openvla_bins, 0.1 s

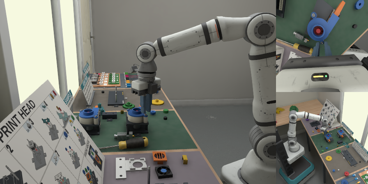R 31 68 904, -1 95 32, 76 -20 61, 16. Camera 1244, 1 -95 -31

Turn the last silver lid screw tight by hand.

128 130 129 128 110 121 36
